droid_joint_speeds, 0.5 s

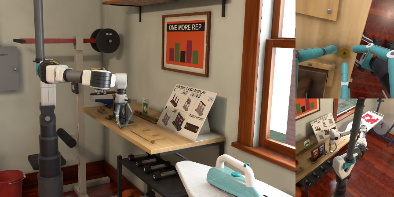R joints 90 56 -100 132 83 -83 -97, 446 -187 26, 0 0 -100, -99 11 0, 35, tips 0 -24 199, 21 12 199, -21 12 199. Torso joints 433. Base. Camera -13 -2207 590, 29 94 -19, 96 -30 1

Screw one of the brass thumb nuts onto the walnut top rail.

[-0.02, 0.00, -0.01, -0.01, -0.03, 0.01, 0.00, 0.80, 0.000, 0.000, 0.000, 0.000, 0.000, 0.000, 0.000, 0.000, 0.000, 0.000, 0.000, 0.000, 0.000]
